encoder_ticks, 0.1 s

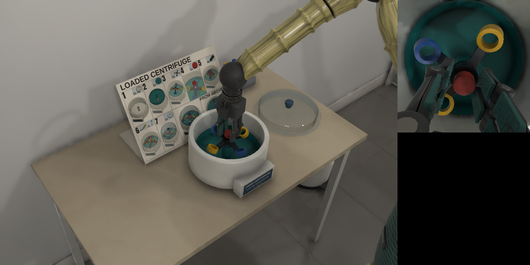R joints 147 37 20 111 126 56 146, 684 -316 148, 0 -1 -100, -93 36 -1, 37. Torso joints 507. Base. Camera 508 734 1146, 19 -70 -69, -96 -27 1
3720,2467,2275,3316,3485,2685,3712,37,507,0,0,2048

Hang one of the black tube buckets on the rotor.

3733,2471,2279,3315,3491,2701,3697,37,507,0,0,2048
